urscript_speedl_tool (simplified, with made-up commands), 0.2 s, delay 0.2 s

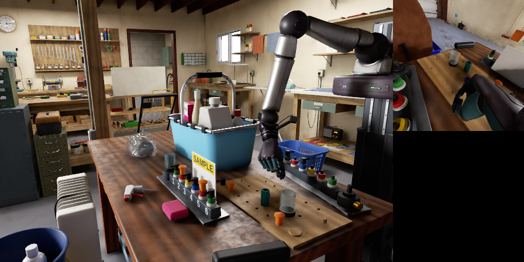R 302 380 907, 35 91 -21, -58 4 -81, 4, tips 15 34 124, 15 61 125, 7 45 63, -10 43 56, -22 42 51. Base. Camera 435, -1 22 97, 100 3 0

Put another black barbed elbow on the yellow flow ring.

speedl(in_tool([-0.019, 0.007, -0.011, 0.23, -0.54, 0.42]), a=5)
rq_move(255)
set_thumb([0.000, 0.000, 0.000])
set_index([0.000, 0.000, 0.000])
set_middle([0.000, 0.000, 0.000])
set_ring([0.000, 0.000, 0.000])
set_little([0.000, 0.000, 0.000])
set_base([0.000, 0.000, 0.00])
